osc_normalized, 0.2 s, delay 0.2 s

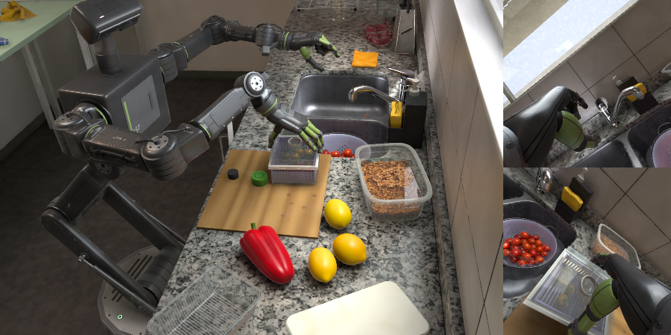R 567 32 86, 2 2 -100, 97 23 2, 96, tips 15 -21 118, 21 115 118, 4 115 120, -13 114 117, -28 105 102. L 559 399 178, 70 3 -71, -71 -4 -71, 36, tips 15 -11 124, 15 -82 125, 6 -43 74, -10 -40 66, -22 -39 59. Base. Camera 969 -1084 859, -36 74 -58, 92 38 -8

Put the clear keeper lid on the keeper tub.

[0.000, 0.000, -0.020, 0.000, 0.000, 0.000, -1.00, 0.007, -0.009, 0.000, 0.000, 0.000, 0.000, 0.000, 0.000, 0.000, 0.000, 0.000, 0.000, 0.000, 0.000, 0.000, 0.000, 0.000, 0.000, 0.000, 0.000, 0.000, 0.24, 0.000, 0.000, 0.000, 0.000, 0.000, 0.000, 0.000, 0.000, 0.000, 0.000, 0.000, 0.000, 0.000, 0.000, 0.000, 0.000, 0.000, 0.000]
